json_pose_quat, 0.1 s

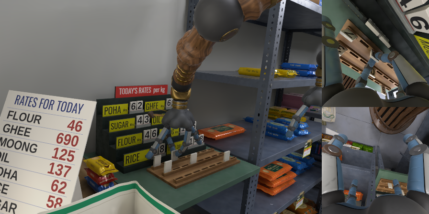R 399 79 181, 0 0 -100, 0 100 0, 195, tips 0 -110 179, 109 0 179, 0 109 179, -109 0 179. L 535 581 59, 0 0 -100, 87 50 0, 3, tips 0 13 179, 139 0 163, 0 -10 178, -141 0 162. Base. Camera -397 847 436, 96 -20 -20, -19 -98 7
{"right": {"position": [0.399, 0.079, 0.181], "rotation": [0.001, 0.000, -1.000, 0.001], "gripper": 0.195, "thumb": [0.000, -0.110, 0.179], "index": [0.109, 0.000, 0.179], "middle": [0.000, 0.109, 0.179], "ring": [-0.109, 0.000, 0.179]}, "left": {"position": [0.535, 0.581, 0.059], "rotation": [0.001, -0.500, -0.866, 0.001], "gripper": 0.003, "thumb": [0.000, 0.013, 0.179], "index": [0.139, 0.000, 0.163], "middle": [0.000, -0.010, 0.178], "ring": [-0.141, 0.000, 0.162]}, "base": [0.000, 0.000, 0.000]}

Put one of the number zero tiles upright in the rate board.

{"left": {"position": [0.535, 0.581, 0.067], "gripper": 0.000, "thumb": [0.000, 0.007, 0.177], "index": [0.137, 0.000, 0.165], "middle": [0.000, -0.003, 0.176], "ring": [-0.133, 0.000, 0.168]}}
